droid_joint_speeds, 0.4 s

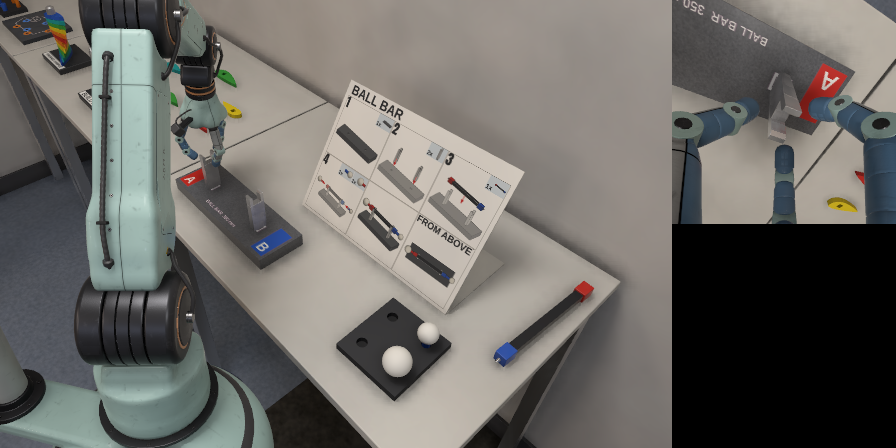R joints -15 27 93 2 52 -37, 499 153 121, 0 6 -100, 64 77 5, 46, tips 0 -31 147, 27 16 147, -26 16 147. Torso joints 280. Base. Camera -358 -337 820, 70 16 -70, 23 -97 0

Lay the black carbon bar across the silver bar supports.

[0.21, -0.16, -0.02, 0.01, 0.28, -0.15, 0.67, 0.000, 0.000, 0.000, 0.000, 0.000, 0.000, 0.000, 0.000, 0.000, 0.000, 0.000, 0.000, 0.000]
